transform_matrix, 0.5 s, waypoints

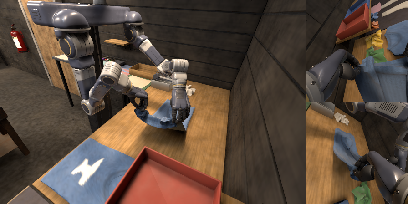R 332 -136 1059, 2 2 -100, 50 86 3, 0, tips 16 43 122, 21 58 126, 4 54 124, -12 50 122, -28 52 109. L 518 -128 1057, 1 -2 -100, -49 87 -2, 1, tips 16 -43 122, 20 -59 126, 4 -58 125, -13 -54 122, -28 -54 110. Base. Camera 634 -614 1469, -35 75 -55, 89 45 5
right matrix: -0.864 0.503 0.017 0.332 0.503 0.864 0.024 -0.136 -0.003 0.029 -1.000 1.059; gripper: 0.000; thumb: 0.016 0.043 0.122; index: 0.021 0.058 0.126; middle: 0.004 0.054 0.124; ring: -0.012 0.050 0.122; little: -0.028 0.052 0.109
left matrix: -0.870 -0.493 0.012 0.518 -0.493 0.870 -0.019 -0.128 -0.001 -0.023 -1.000 1.057; gripper: 0.001; thumb: 0.016 -0.043 0.122; index: 0.020 -0.059 0.126; middle: 0.004 -0.058 0.125; ring: -0.013 -0.054 0.122; little: -0.028 -0.054 0.110
base: 0.000 0.000 0.000

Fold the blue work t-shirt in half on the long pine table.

right matrix: -0.865 0.502 0.018 0.331 0.502 0.865 0.024 -0.134 -0.003 0.030 -1.000 1.080; thumb: 0.018 0.059 0.115; index: 0.020 0.044 0.120; middle: 0.005 0.050 0.123
left matrix: -0.870 -0.493 0.016 0.518 -0.493 0.869 -0.026 -0.126 -0.001 -0.030 -1.000 1.079; gripper: 0.000; thumb: 0.018 -0.057 0.116; index: 0.020 -0.047 0.121; middle: 0.004 -0.052 0.122; ring: -0.013 -0.053 0.121
